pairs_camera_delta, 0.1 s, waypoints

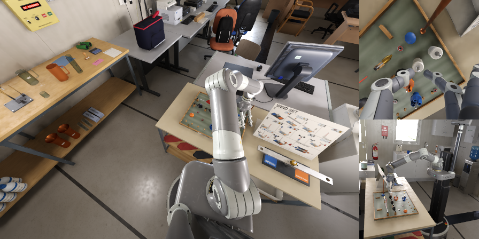R 456 -40 967, 2 57 82, 34 76 -55, 22, tips 0 -23 176, 30 125 157, 0 21 178, -30 122 159. Base. Camera 924, 0 -53 -85

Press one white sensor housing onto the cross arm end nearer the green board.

position x=-3 y=+6 z=+7 rotation rx=+0.3 ry=+0.5 rz=+0.7 grip=+1 thumb thumb_x=+0 thumb_y=+0 thumb_z=+0 index index_x=+0 index_y=+0 index_z=+0 middle middle_x=+0 middle_y=+0 middle_z=+0 ring ring_x=+0 ring_y=+3 ring_z=-3 | base forward=+0 left=+0 turn_left=+0.0
